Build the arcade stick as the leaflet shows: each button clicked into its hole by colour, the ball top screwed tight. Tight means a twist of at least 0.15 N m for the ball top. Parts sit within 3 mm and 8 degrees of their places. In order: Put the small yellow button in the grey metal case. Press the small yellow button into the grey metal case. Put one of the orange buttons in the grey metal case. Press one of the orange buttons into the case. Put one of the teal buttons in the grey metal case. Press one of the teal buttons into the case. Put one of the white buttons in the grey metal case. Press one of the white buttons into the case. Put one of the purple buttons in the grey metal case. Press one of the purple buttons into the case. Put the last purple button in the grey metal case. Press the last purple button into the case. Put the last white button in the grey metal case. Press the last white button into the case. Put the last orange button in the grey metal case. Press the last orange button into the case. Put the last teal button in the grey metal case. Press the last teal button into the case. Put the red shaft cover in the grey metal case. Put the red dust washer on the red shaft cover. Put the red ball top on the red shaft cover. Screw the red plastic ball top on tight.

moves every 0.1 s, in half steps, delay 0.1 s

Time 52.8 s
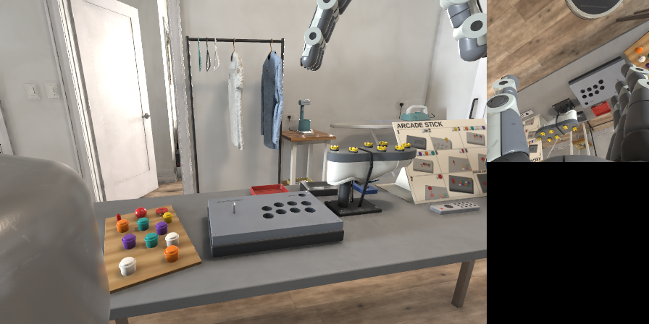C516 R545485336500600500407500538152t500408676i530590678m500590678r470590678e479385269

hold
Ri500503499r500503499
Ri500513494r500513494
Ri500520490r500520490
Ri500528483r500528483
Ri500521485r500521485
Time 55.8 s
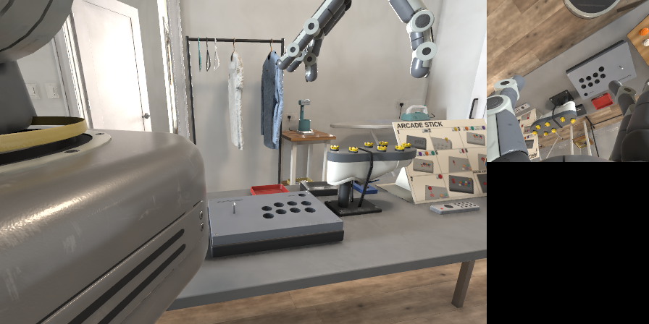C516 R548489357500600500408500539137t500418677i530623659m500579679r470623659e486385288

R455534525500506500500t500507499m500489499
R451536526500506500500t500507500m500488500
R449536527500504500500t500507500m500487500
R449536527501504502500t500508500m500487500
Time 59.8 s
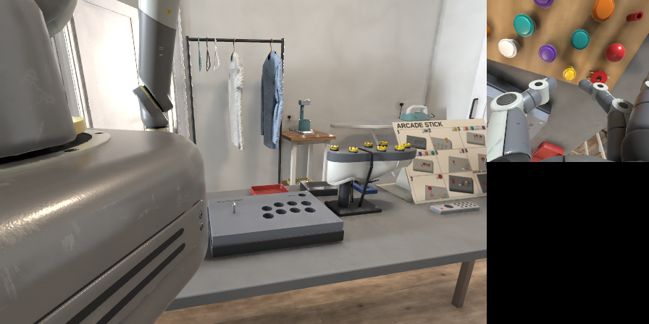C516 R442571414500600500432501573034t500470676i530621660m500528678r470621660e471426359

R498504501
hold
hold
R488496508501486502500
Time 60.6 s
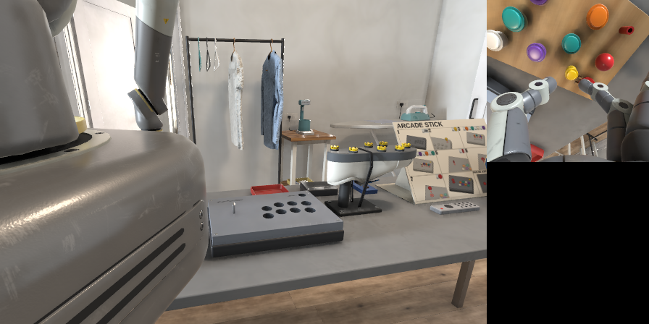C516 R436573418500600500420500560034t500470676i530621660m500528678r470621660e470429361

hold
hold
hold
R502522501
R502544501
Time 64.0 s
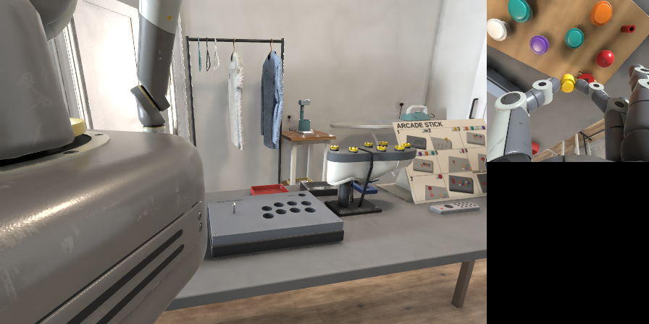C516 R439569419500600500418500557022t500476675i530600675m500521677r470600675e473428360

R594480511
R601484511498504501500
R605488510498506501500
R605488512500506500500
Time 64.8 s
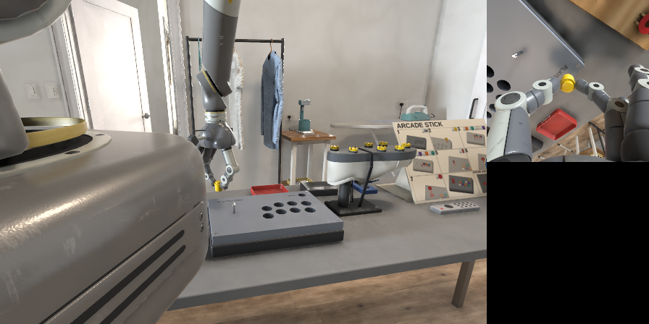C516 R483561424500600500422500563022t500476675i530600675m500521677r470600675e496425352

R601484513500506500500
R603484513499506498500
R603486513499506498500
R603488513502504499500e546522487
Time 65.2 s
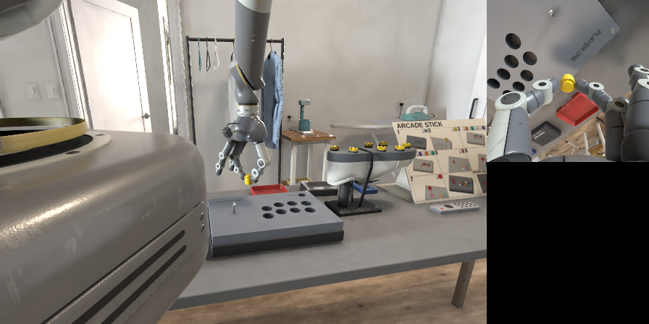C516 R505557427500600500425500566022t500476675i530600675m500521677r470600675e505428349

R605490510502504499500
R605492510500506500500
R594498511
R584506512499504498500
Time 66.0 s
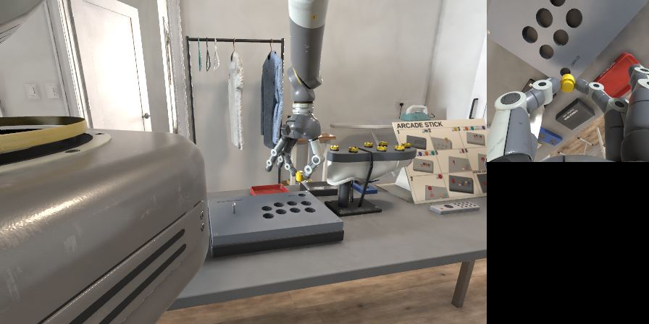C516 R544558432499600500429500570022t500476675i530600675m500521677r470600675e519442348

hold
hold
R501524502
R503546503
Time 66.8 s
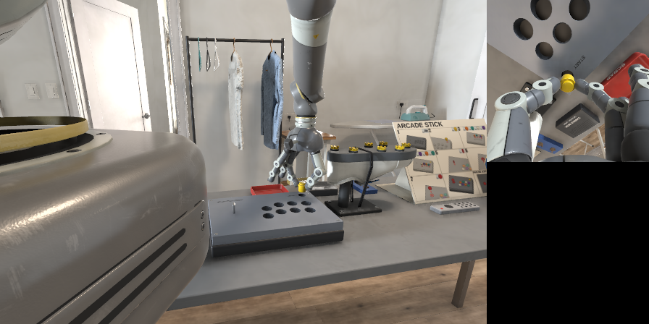C516 R545567432500600500429500570022t500476675i530600675m500521677r470600675e520448350

R501516502
R500516500t500508497m500488496
Rt500503499m500496499
Rt500499500m500501500
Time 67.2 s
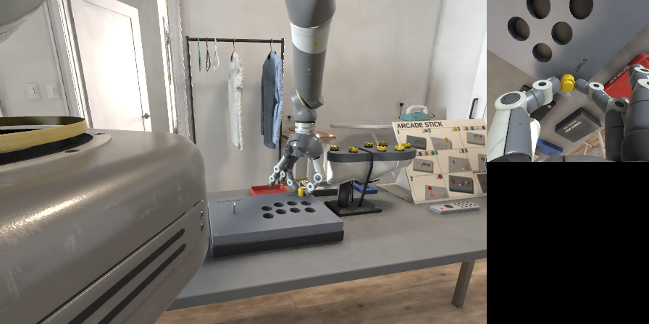C516 R545571432500600500429500570022t500476675i530600675m500521677r470600675e520451351

Rt500498500m500502500
R498500501t500496500m500503500
hold
R500500500i500502499m500503500r500502499
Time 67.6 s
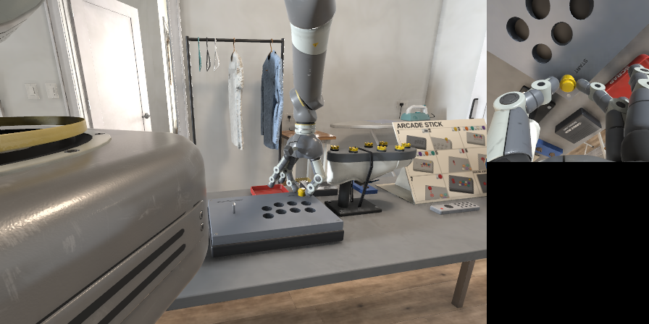C516 R545572432500600500429500570026t500474676i530600675m500523678r470600675e520451351

Ri500513492r500513492
R500498500t500499500i500514491m500502500r500514491
R495490505502500501500i500513491r500513491
R489480511505500505500t500499500i500511491m500501500r500511491
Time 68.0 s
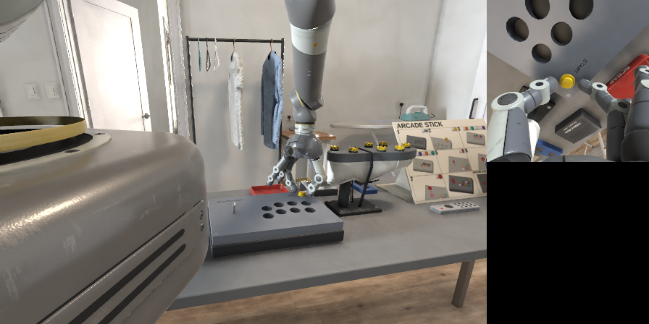C516 R545571432500600500429500570032t500471676i530609669m500526678r470609669e520451351

R481480520509500510500i500511491r500511491
R474490526511500511500
R482510517508500508500i500505496r500505496
R493524506
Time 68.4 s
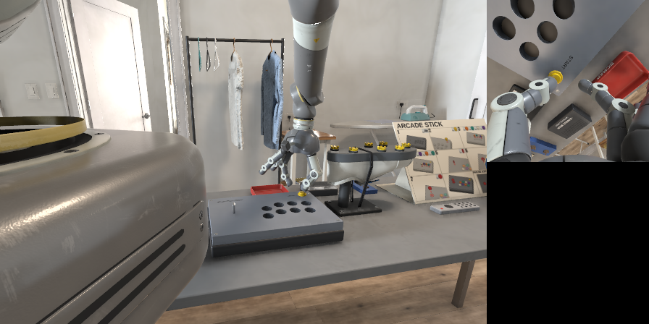C516 R541568436494600506429491570033t500471676i530622659m500527678r470622659e522450350

R500520500i500501499r500501499
R498518501
Rt500498502
R496516501501500502500t500497502
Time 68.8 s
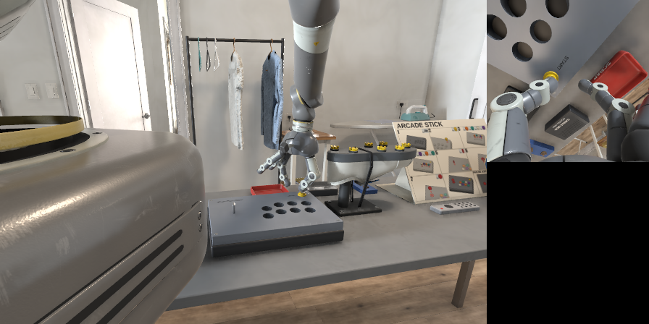C516 R540569437494600507429490570032t500472674i530624657m500527678r470624657e522451350

R496514501
R496496501498500499500t500497502
R494476500492500494500t500493502m500504500
R478462496492500492500
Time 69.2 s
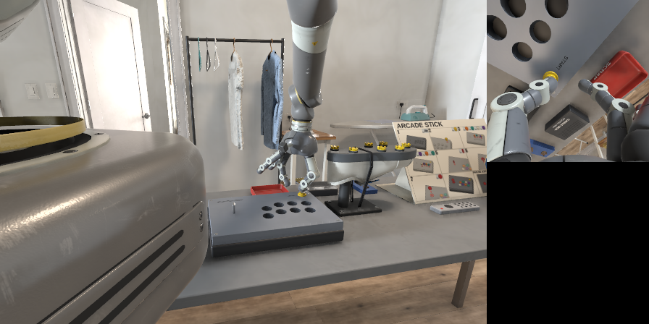C516 R540569437494600506429492570034t500471676i530624657m500527678r470624657e521451351

R456464490492500492500t500497500
R435478483495498495500t500500499
R418488481498496499500e476454494
R408494476500494500500e476456494
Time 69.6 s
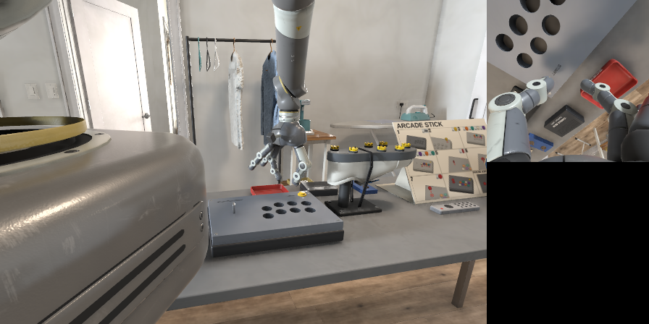C516 R531563435500600500429500570042t500466676i530624657m500531678r470624657e514442352

R404500475500494500500e470460496
R401504474500494500500e467466501
R402506476498494501500e465470501
R402506475e464476506
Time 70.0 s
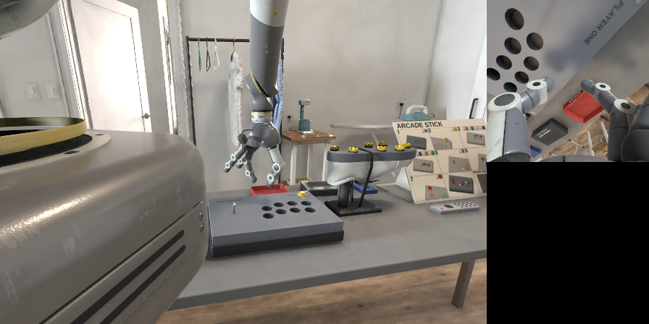C516 R510562429500600501426500567041t500467676i530624657m500531678r470624657e507433351

R402508475500496500500
R403510473500494500500
R403510473498494501500
R404510475499494502500
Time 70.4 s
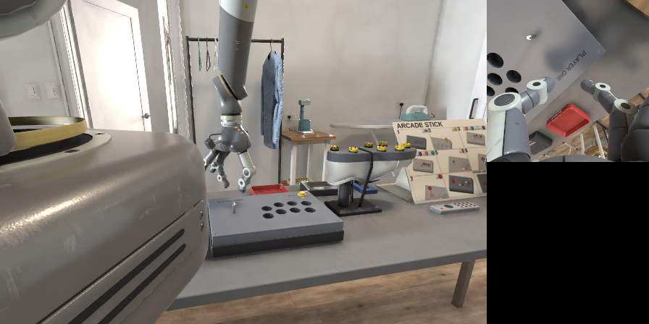C516 R489564424501600500423500564041t500467676i530624657m500531678r470624657e499427352

R402508476501494502500
R401502474500494500500
R401500474500494500500
R402500476
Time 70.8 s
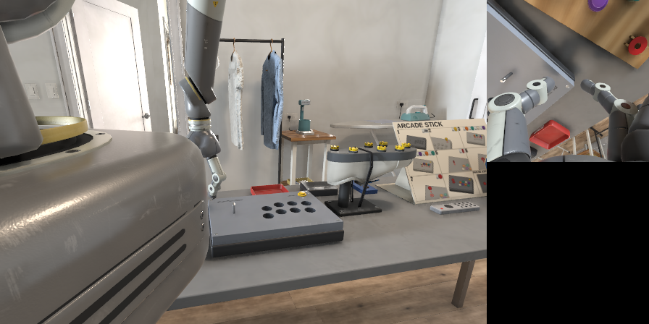C516 R467566418500600500421500561041t500467676i530624657m500531678r470624657e488424354

R404500475500496500500
R404502475498494501500
R402502475500494500500
R402506476501494502500
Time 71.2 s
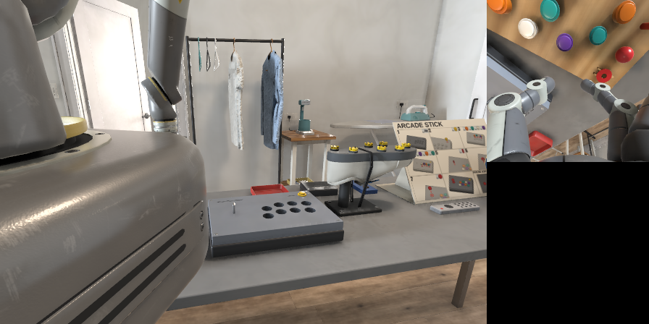C516 R445566413500600500418500558041t500467676i530624657m500531678r470624657e476422356

R404508475501494502500
R411512477500494500500
R417516479
R431524482
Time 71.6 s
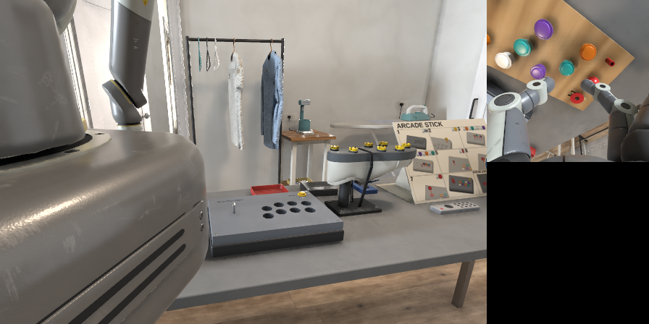C516 R424568407500600500416500554041t500467676i530624657m500531678r470624657e463423357

R451528487
R475520492
hold
R500498500501498502500
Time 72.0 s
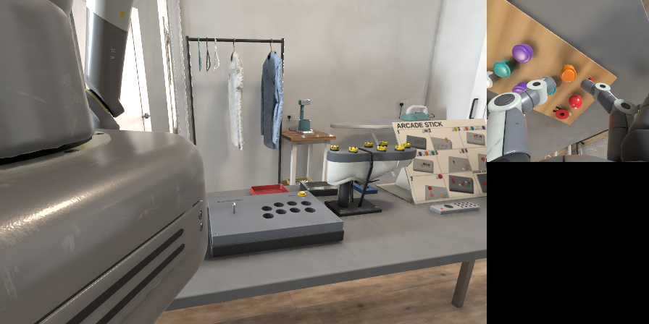C516 R413573404501600500416500554041t500467676i530624657m500531678r470624657e455427360

hold
hold
R501524502
R501546502
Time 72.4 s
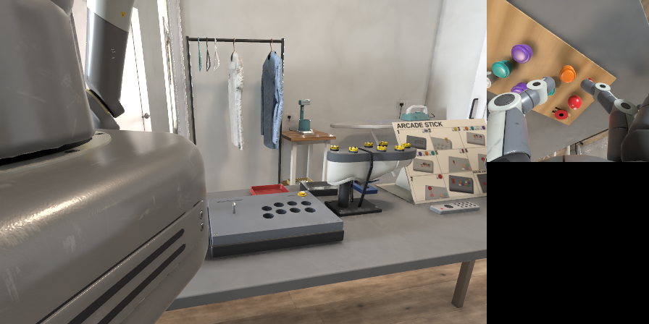C516 R413573404500600500415500553041t500467676i530624657m500531678r470624657e455426359

R501546502e497534519
R500532500
R501518498
R500508500500500500500
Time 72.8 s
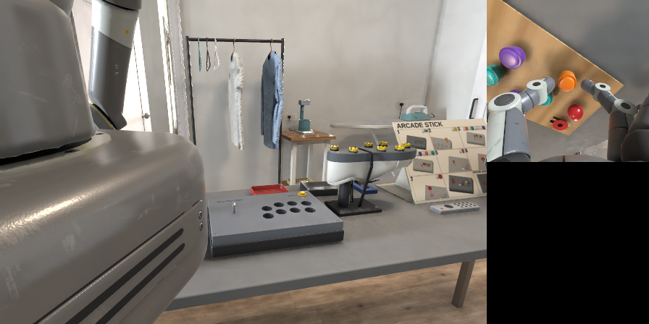C516 R413582405500600500415500553041t500467676i530624657m500531678r470624657e454433363

R500504500
hold
Rt500504500m500496500
Rt500505500m500495500
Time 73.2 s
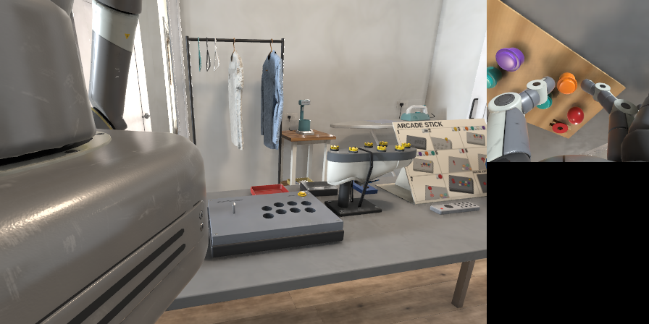C516 R413583405500600500415500553041t500467676i530624657m500531678r470624657e454434364

Rm500495500
Rt500505500m500495500
Rt500501500m500498500
Rt500505499i500497503m500492498r500497503
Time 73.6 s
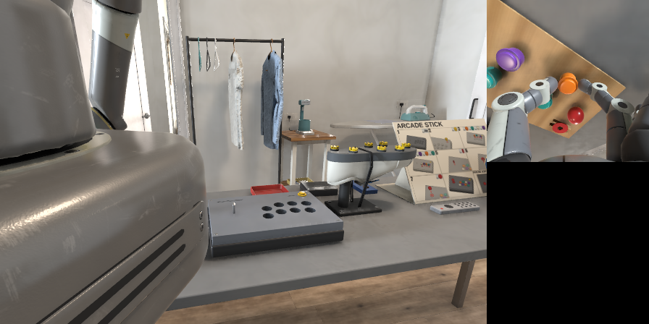C516 R413583404500600500415500553031t500472676i530624657m500526678r470624657e454434364

Rt500509497i500493506m500485495r500493506
Rt500511497i500493506m500483494r500493506
R500498500i500492506r500492506
R500488500t500512496i500492506m500483494r500492506
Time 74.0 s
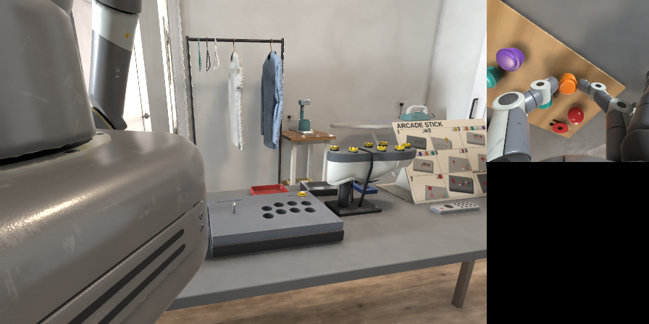C516 R413583404500600500415500553028t500473676i530618662m500524678r470618662e454434364

R500474500i500492506r500492506
R500456500i500492505r500492505
R500448500t500511497i500492505r500492505
R499464498i500492505r500492505
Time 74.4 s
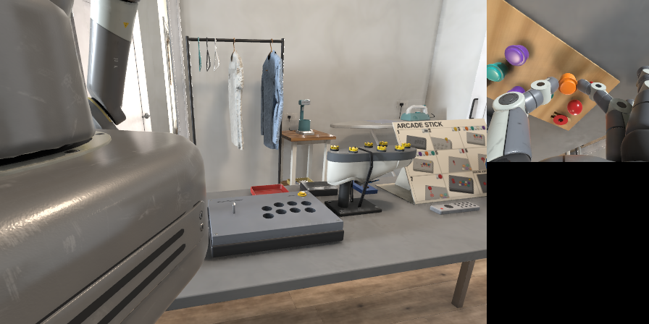C516 R413576405500600500415500553028t500473675i530608670m500524678r470608670e455430362

R502488499i500492505r500492505
hold
hold
R523482502
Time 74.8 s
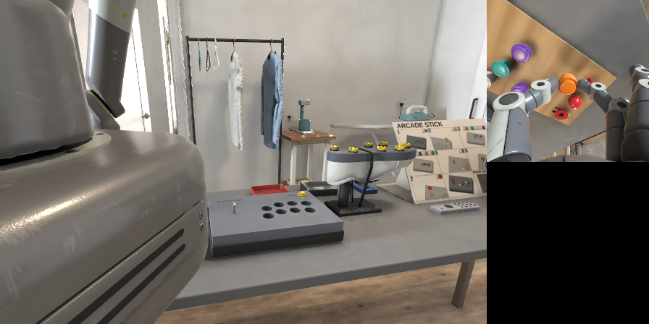C516 R413573405500600500415500553028t500473675i530600675m500524678r470600675e456427360

R549468505
R572466507
R590474508
R600480509
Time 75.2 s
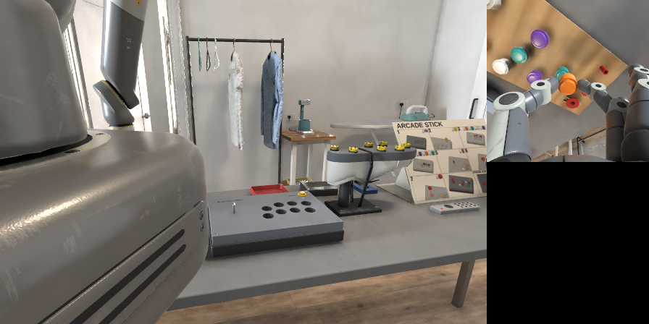C516 R425567406500600500415500553028t500473675i530599675m500524678r470599675e463422357

R607482510
R607484512
R607486512
R606486514
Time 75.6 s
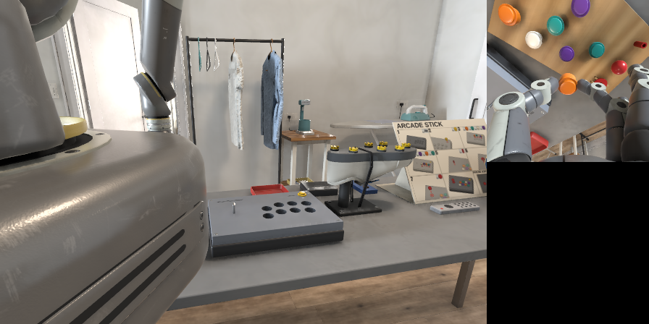C516 R448563408500600500415500553028t500473675i530599675m500524678r470599675e477419353

R606486514
R606484514
R605482510
R607484503
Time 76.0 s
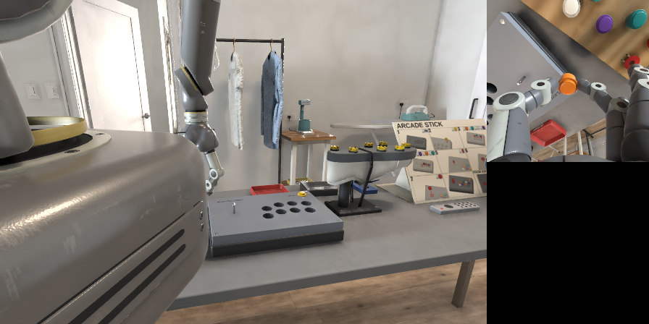C516 R472560411500600500415500553028t500473675i530599675m500524678r470599675e490418348

R607490495
R607494491e556504472
R607498491
R600506493
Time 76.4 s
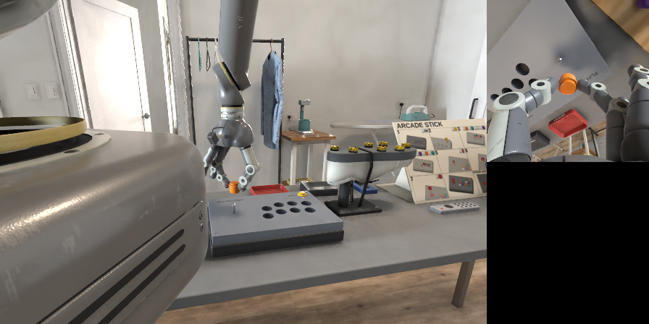C516 R495558410500600500415500553028t500473675i530599675m500524678r470599675e502418342

R587514492
R567526494
R546534495
R525524499
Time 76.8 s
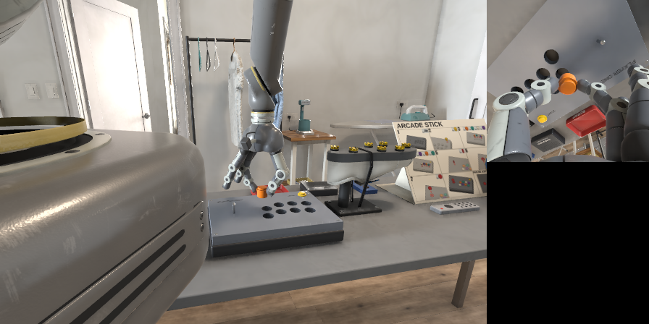C516 R513562409500600500415500553028t500473675i530599675m500524678r470599675e512422339

hold
hold
hold
R500516500
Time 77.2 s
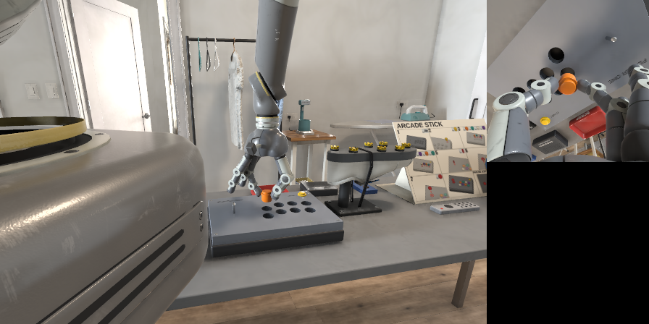C516 R515564409500600500415500553028t500473675i530599675m500524678r470599675e513424340

R500532500
R500532500
R500522500
R500514500
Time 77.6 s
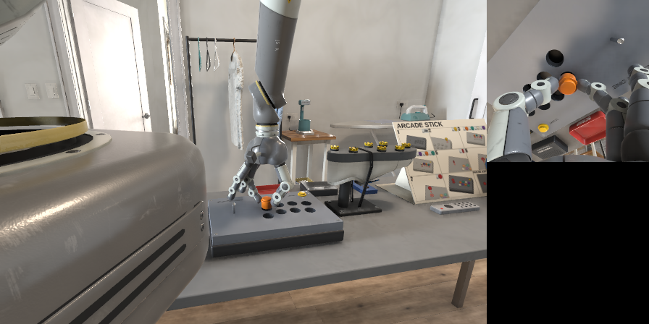C516 R515570409500600500415500553028t500473675i530599675m500524678r470599675e514427342

R500514500t500508497m500487496
Rt500503499m500496499
Rt500499500m500501500
Rt500498500m500502500
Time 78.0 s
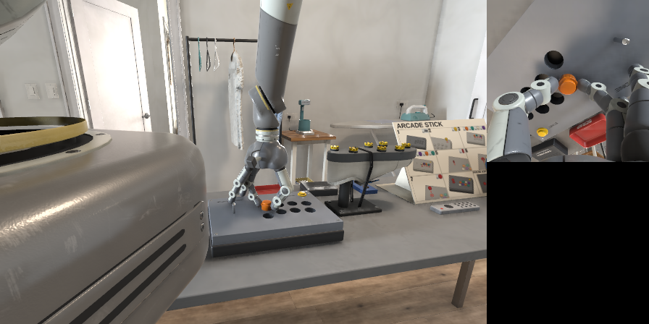C516 R515572409500600500415500553028t500473675i530599675m500524678r470599675e514429344

Rt500497500m500503500
Rt500496500m500503500
hold
Ri500512492m500502500r500512492
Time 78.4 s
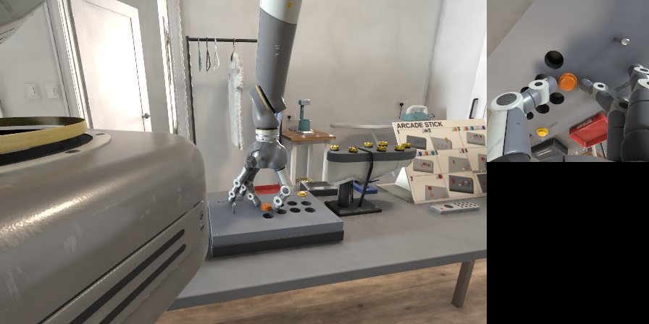C516 R515572409500600500415500553036t500469676i530599675m500528678r470599675e514429343

Ri500519488r500519488
R495490504503500503500t500499500i500519487m500501500r500519487
R486480508504500507500i500513490r500513490
R474478518507500510500
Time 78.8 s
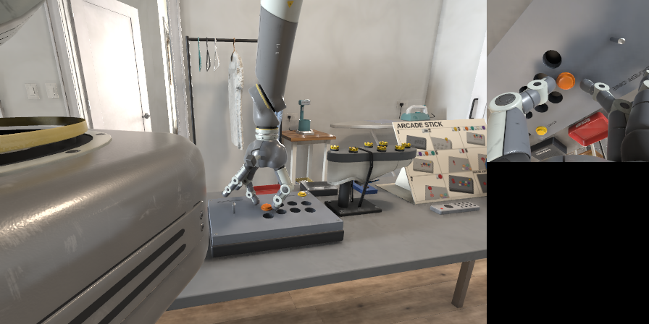C516 R514571409499600501415499553039t500468676i530617664m500530678r470617664e514428343

R465488524508500512500i500505496r500505496
R476508517505500509500r500508493
R491524507i500505496r500505496
R498520501i500504496r500504497
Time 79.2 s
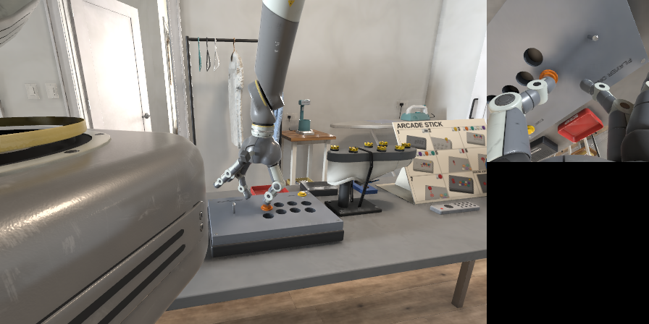C516 R508569413492600505416490553039t500468675i530621660m500530678r470623659e517429341

Ri500503497
hold
Rt500498502
R498512501
R498494501500500500500
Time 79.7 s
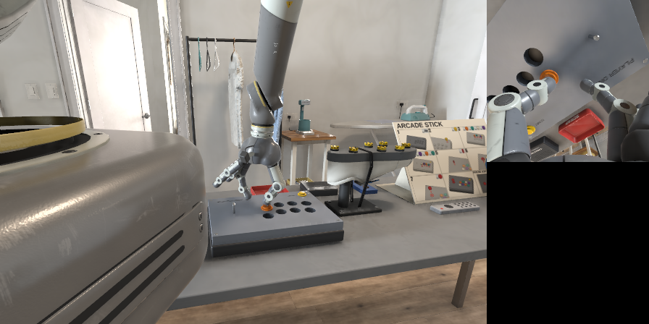C516 R508569413493600505416492553038t500469675i530624657m500530678r470624658e516429342

R494474500496500495500t500497502m500501500
R480460502495500491500
R459458501493500490500t500500499
R438470503494504493500t500501499
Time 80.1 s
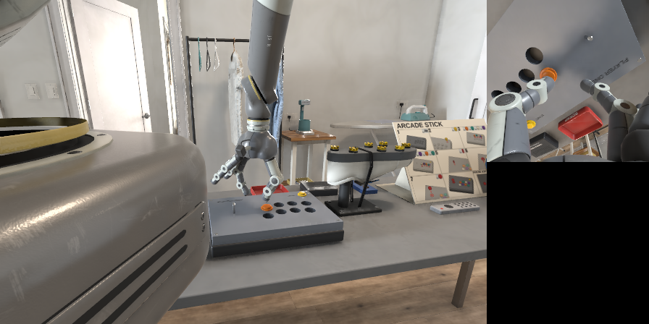C516 R506565413497600502416496554042t500466677i530624657m500531678r470624658e511425343

R421482506498508499500
R410492504500508500500
R404498506500508500500
R400504505500510500500
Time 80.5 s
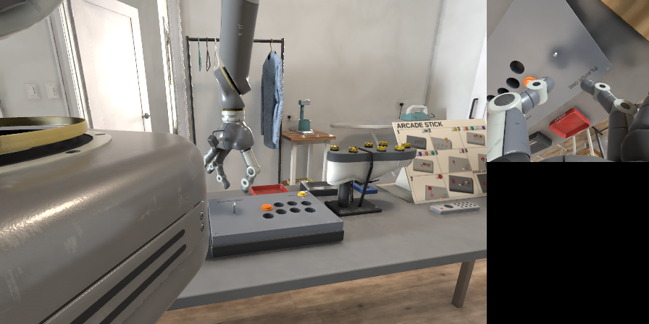C516 R490560414500600500418500557041t500467676i530624657m500531678r470624658e500420346

R401508503500510500500e452500522
R405510493500510500500e453500519
R406512483500510500500
R405512479500510500500
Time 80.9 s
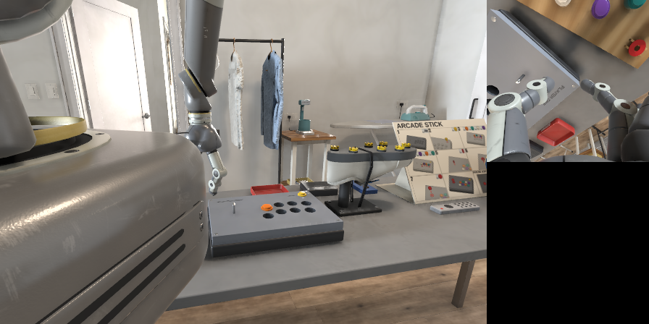C516 R468562414500600500423500564041t500467676i530624657m500531678r470624658e489420351

R403512481501510502500
R402512484501510502500
R406514483500510500500
R411518485500508500500
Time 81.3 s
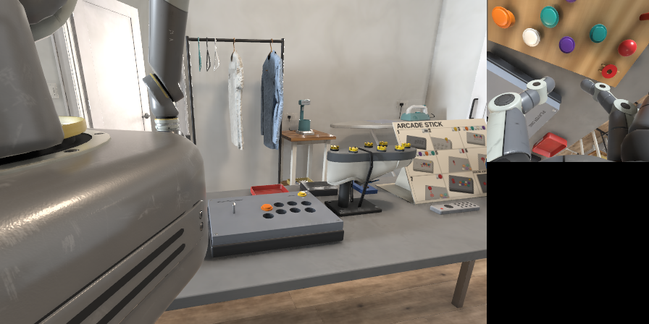C516 R447564410500600500428500570041t500467676i530624657m500531678r470624658e476419354

R420524487500506500500
R437532491500504500500
R456536491
R476524496
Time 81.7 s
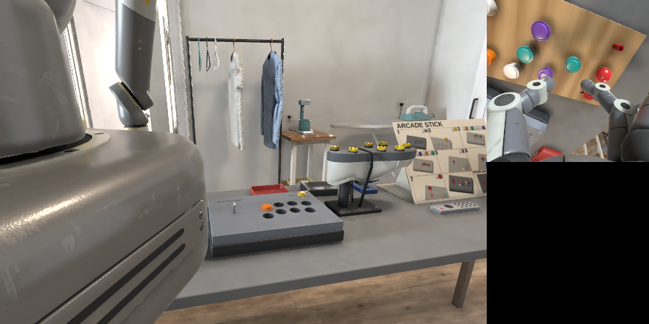C516 R431569407500600500432501573041t500467676i530624657m500531678r470624658e464423357

hold
hold
hold
R500522500
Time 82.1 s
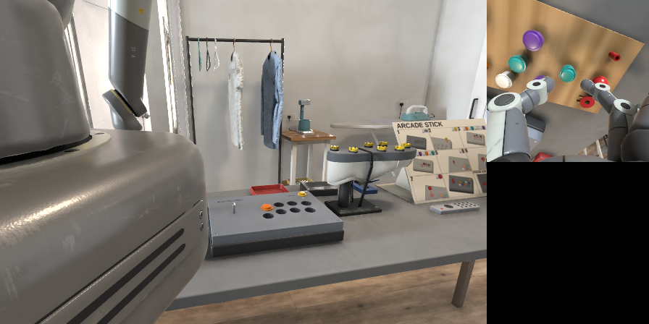C516 R426573407500600500432500574041t500467676i530624657m500531678r470624658e461425359

R499544498501500502500
R499546498
R500532500
R500518500
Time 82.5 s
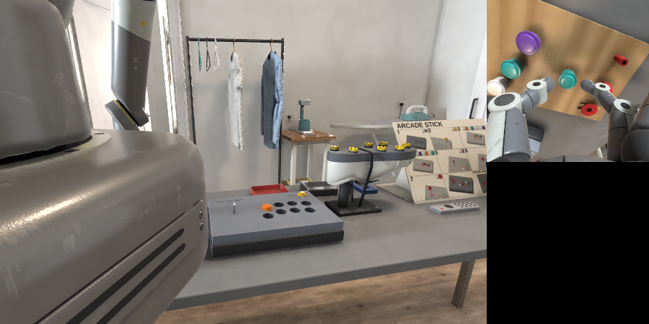C516 R426580407500600500432500574041t500467676i530624657m500531678r470624658e460430362

R500508500
R502504499
hold
R500500500
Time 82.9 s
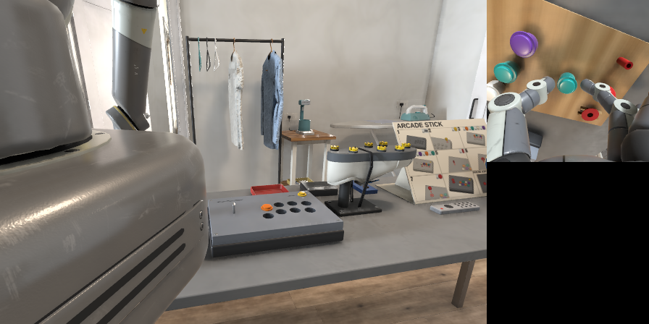C516 R426583407500600500432500574041t500467676i530624657m500531678r470624658e460432363

Rt500504500m500495500
Rt500505500
Rm500495500
Rt500505500m500495500
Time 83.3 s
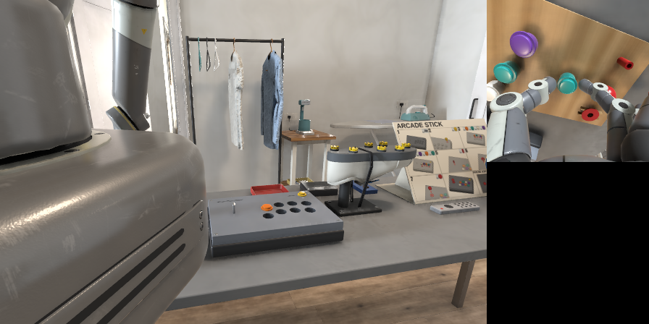C516 R426583407500600500432500574034t500470676i530624657m500527678r470624658e460432363

Rt500501500m500497499
Rt500505498i500497503m500491497r500499501
Rt500509497i500493506m500485495r500495504
Rt500511496m500483494r500491507
R500498500t500511497i500492506r500492507
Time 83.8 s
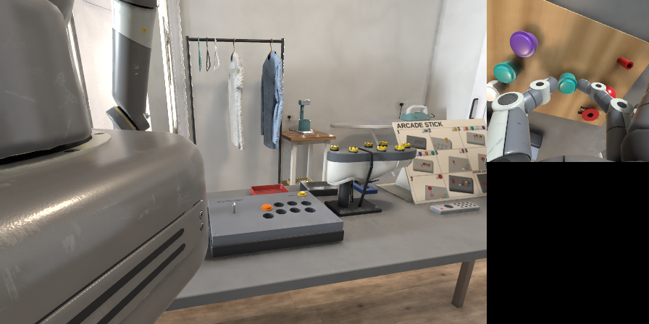C516 R426583407500600500432500574029t500472675i530622659m500524678r470622660e460432363

R500488500t500511497i500492506r500492506
R502474499i500492506m500483494r500492505
R501456498i500492505r500492505
R499448498i500492505r500492505
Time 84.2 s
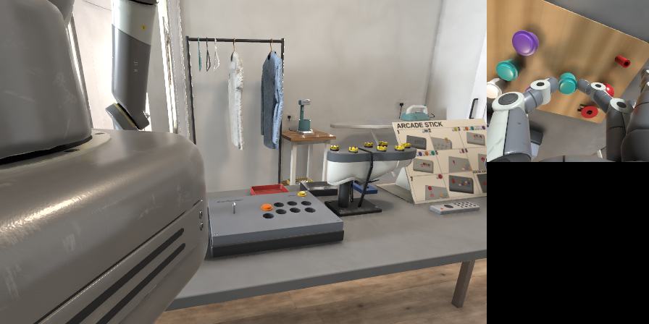C516 R427580407500600500432500574028t500473675i530612667m500524678r470611668e460430362

R498464501i500492505r500492505
Ri500492505r500493504
hold
hold
